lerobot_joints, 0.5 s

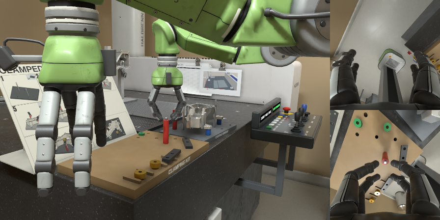R joints -12 -5 59 51 131 134 -67, 517 -104 966, 0 0 -100, -87 -49 0, 25, tips 18 -20 147, 18 21 146, -18 20 146, -18 -20 146. L joints 31 -26 85 52 123 143 -148, 415 397 1025, 0 0 -100, 49 -87 0, 126, tips 18 74 147, 18 -74 147, -18 -74 147, -18 74 147. Torso joints 823. Base. Camera 174 664 1157, 40 -89 -20, -91 -42 2
{"right_j1.pos": -12.0, "right_j2.pos": -5.3, "right_j3.pos": 59.3, "right_j4.pos": 51.5, "right_j5.pos": 130.7, "right_j6.pos": 133.7, "right_j7.pos": -66.7, "right_grip.pos": 20, "right_thumb_x.pos": 18.3, "right_thumb_y.pos": -20.3, "right_thumb_z.pos": 146.6, "right_index_x.pos": 18.4, "right_index_y.pos": 20.8, "right_index_z.pos": 146.5, "right_middle_x.pos": -18.4, "right_middle_y.pos": 20.0, "right_middle_z.pos": 146.1, "right_ring_x.pos": -18.4, "right_ring_y.pos": -19.9, "right_ring_z.pos": 146.3, "left_j1.pos": 30.9, "left_j2.pos": -26.0, "left_j3.pos": 85.1, "left_j4.pos": 51.7, "left_j5.pos": 123.5, "left_j6.pos": 143.5, "left_j7.pos": -147.8, "left_grip.pos": 100, "left_thumb_x.pos": 18.4, "left_thumb_y.pos": 74.0, "left_thumb_z.pos": 146.6, "left_index_x.pos": 18.4, "left_index_y.pos": -74.1, "left_index_z.pos": 146.5, "left_middle_x.pos": -18.4, "left_middle_y.pos": -74.1, "left_middle_z.pos": 146.5, "left_ring_x.pos": -18.4, "left_ring_y.pos": 74.1, "left_ring_z.pos": 146.5, "t1.pos": 823.0, "forward.pos": 0.0, "left.pos": 0.0, "turn_left.pos": 0.0}

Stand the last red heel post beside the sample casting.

{"right_j1.pos": -11.9, "right_j2.pos": -4.4, "right_j3.pos": 53.3, "right_j4.pos": 52.7, "right_j5.pos": 135.0, "right_j6.pos": 127.0, "right_j7.pos": -62.4, "right_grip.pos": 11, "right_thumb_x.pos": 18.3, "right_thumb_y.pos": -13.6, "right_thumb_z.pos": 146.6, "right_index_x.pos": 18.4, "right_index_y.pos": 15.8, "right_index_z.pos": 146.5, "right_middle_x.pos": -18.4, "right_middle_y.pos": 16.0, "right_middle_z.pos": 146.1, "right_ring_x.pos": -18.4, "right_ring_y.pos": -15.8, "right_ring_z.pos": 146.3, "left_j1.pos": 30.9, "left_j2.pos": -26.1, "left_j3.pos": 85.1, "left_j4.pos": 51.8, "left_j5.pos": 123.5, "left_j6.pos": 143.5, "left_j7.pos": -147.9, "left_grip.pos": 100, "left_thumb_x.pos": 18.4, "left_thumb_y.pos": 74.0, "left_thumb_z.pos": 146.6, "left_index_x.pos": 18.4, "left_index_y.pos": -74.1, "left_index_z.pos": 146.5, "left_middle_x.pos": -18.4, "left_middle_y.pos": -74.1, "left_middle_z.pos": 146.5, "left_ring_x.pos": -18.4, "left_ring_y.pos": 74.1, "left_ring_z.pos": 146.5, "t1.pos": 823.0, "forward.pos": 0.0, "left.pos": 0.1, "turn_left.pos": 0.0}
